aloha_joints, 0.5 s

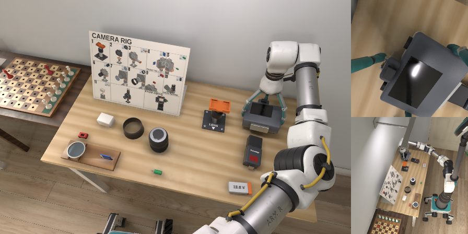R joints 83 52 -58 52 -122 101 10, 659 -547 66, -6 -20 -98, -96 28 0, 139, tips 0 -56 199, 76 42 201, -75 40 201. Torso joints 247. Base. Camera 146 -202 767, 53 4 -85, 11 -99 2
[1.442, 0.907, -1.016, 0.901, -2.131, 1.769, 0.166, 0.79, 0.000, -0.056, 0.199, 0.076, 0.042, 0.201, -0.075, 0.040, 0.201, 0.247, 0.000, 0.000, 0.000]

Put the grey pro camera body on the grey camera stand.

[1.517, 0.986, -0.973, 1.028, -2.036, 1.900, 0.088, 0.71, 0.000, -0.019, 0.194, 0.015, 0.010, 0.202, -0.012, 0.012, 0.201, 0.248, 0.000, 0.000, 0.000]
